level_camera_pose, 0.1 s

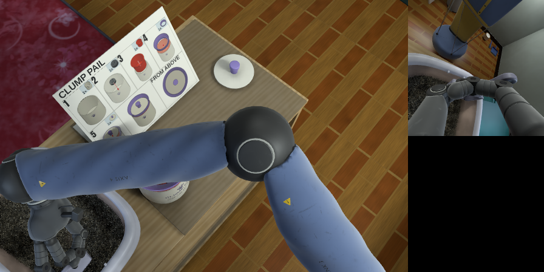R -300 926 79, 24 71 -66, -34 -58 -74, 0, tips 0 -2 164, 15 -26 118, -15 32 178. Base. Camera 1173, 0 92 40, 100 0 0
R425731270524571434466442426000t500500500i500500500m500500500 B500500500

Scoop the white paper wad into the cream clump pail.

R423739268524571434467442426000t500505498m500485496
